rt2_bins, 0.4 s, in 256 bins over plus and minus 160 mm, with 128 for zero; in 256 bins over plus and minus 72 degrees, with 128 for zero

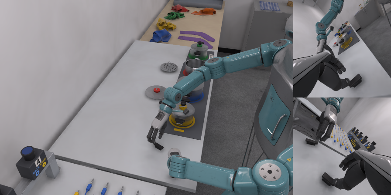R 617 -14 914, 10 14 -98, 62 76 17, 38, tips 15 20 124, 21 73 125, 4 73 125. L 544 146 913, 1 -17 -99, -11 98 -17, 24, tips 15 -28 124, 21 -66 125, 4 -69 125. Base. Camera 642 836 1796, 2 -80 -60, -100 -3 0

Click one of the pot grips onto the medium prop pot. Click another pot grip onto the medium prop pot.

0 128 128 128 128 128 128 154 128 128 128 128 128 128 128 128 128 128 128 128 128 128 128 180 128 129 128 128 127 128 128 128 129 128 128 128
